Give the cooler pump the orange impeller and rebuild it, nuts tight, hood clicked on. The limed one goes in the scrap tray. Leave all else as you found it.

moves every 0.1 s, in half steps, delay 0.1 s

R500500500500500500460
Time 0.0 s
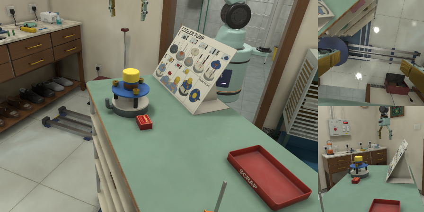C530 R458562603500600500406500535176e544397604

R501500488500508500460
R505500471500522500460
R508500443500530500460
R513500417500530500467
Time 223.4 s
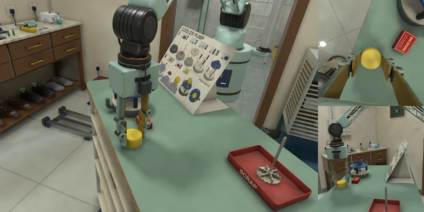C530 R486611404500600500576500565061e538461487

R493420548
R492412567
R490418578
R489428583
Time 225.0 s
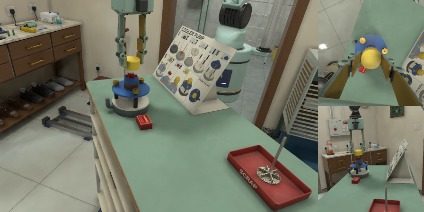C530 R478571459500600500576500565061e543418531

hold
hold
hold
R500512500
R500522500
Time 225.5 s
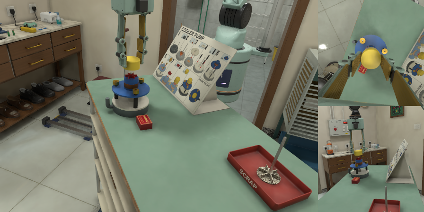C530 R478571459500600500576500565061e543418530

R498526499
R500520500
R500518500
R500520500499500502500
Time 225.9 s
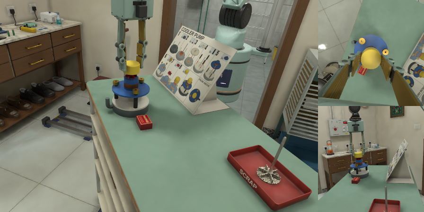C530 R478575459500600500576500565061e541420529

R500536500
R500552500
R501544498
R500526500
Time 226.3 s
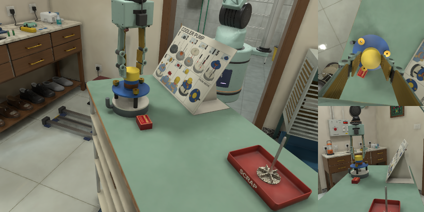C530 R478583459500600500576500565062e539423526

hold
hold
R500514500
R500502500
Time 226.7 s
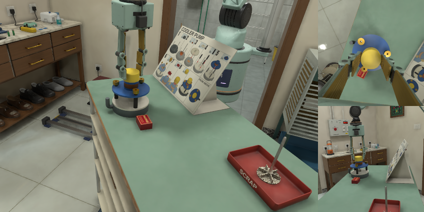C530 R478583459500600500576500565061e539423526

R500498500
R500496500
hold
hold
R500498500
R500500500500500500532
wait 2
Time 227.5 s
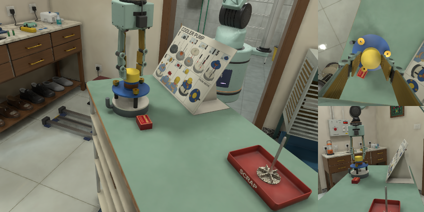C530 R479583459500600500576500565061e539422526

hold
R500502500
hold
R500498500500500500526
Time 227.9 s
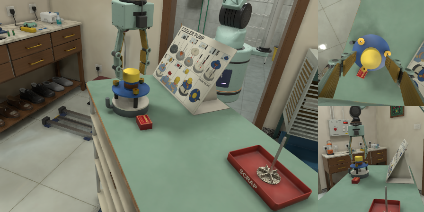C530 R479583459500600500576500565094e539422526

R500480500
R500456500
R500424500
R500406500
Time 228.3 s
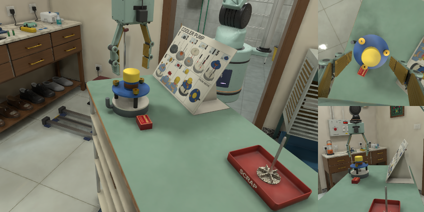C530 R478574459499600499576501565120e542419530

R502398501
R500406500
R500432500
R498458499
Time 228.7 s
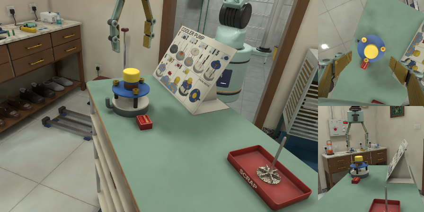C530 R479556459499600499576501565120e547413535

R498484499
hold
hold
hold
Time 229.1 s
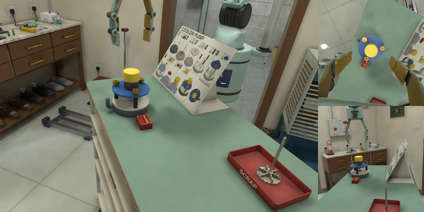C530 R478552459500600500576500565120e549412536

hold
hold
hold
hold
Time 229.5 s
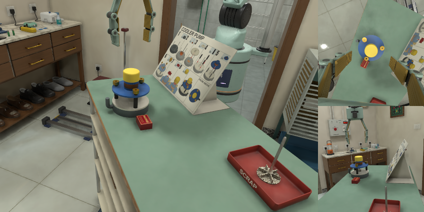C530 R478552459500600500576500565120e548412536

hold
hold
hold
hold
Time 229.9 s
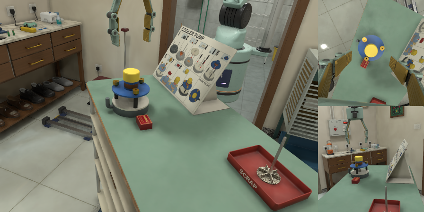C530 R478552459500600500576500565120e548412536

done
